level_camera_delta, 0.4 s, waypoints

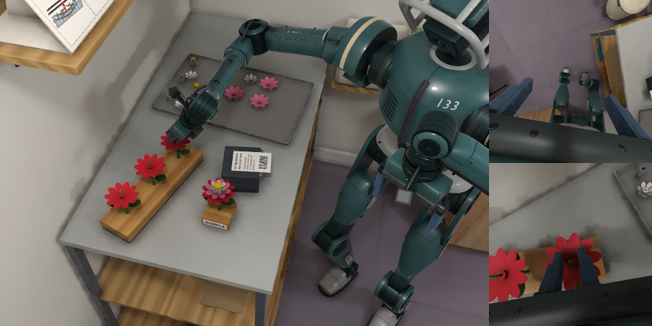R -209 1057 1008, -48 82 30, 52 0 85, 22. L 307 797 561, 0 100 0, -69 0 73, 110. Base. Camera 1197, 0 76 65, 100 0 0

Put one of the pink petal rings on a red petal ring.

R534466509500500500524 L500500500 B500500500
